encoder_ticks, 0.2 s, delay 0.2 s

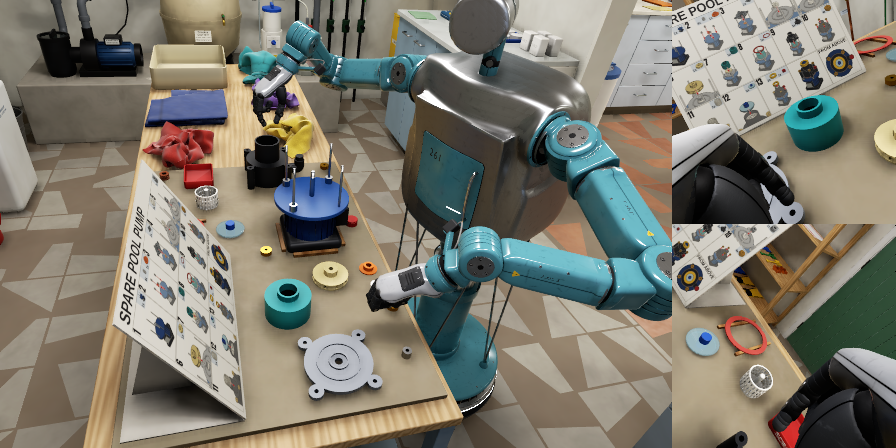R joints 19 71 19 130 70 -93 32, 427 -388 213, -1 0 -100, 100 0 -1, 10, tips 15 29 124, 16 65 125, 6 43 74. L joints 64 66 -59 117 75 -52 34, 494 212 101, -12 -32 -94, -94 34 0, 14, tips 15 -27 124, 15 -67 125, 6 -43 74. Torso joints 244. Base. Camera 954 649 735, -48 -65 -59, -83 55 7
2261,2853,2262,3531,2845,992,2416,10,15,29,124,16,65,125,6,43,74,2781,2798,1373,3374,2898,1452,2431,14,15,-27,124,15,-67,125,6,-43,74,244,0,0,2048

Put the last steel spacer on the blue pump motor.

2261,2854,2260,3531,2844,992,2416,10,15,29,124,16,65,125,6,43,74,2701,2924,1393,3298,3085,1545,2182,14,15,-27,124,15,-67,125,6,-43,74,244,0,0,2048
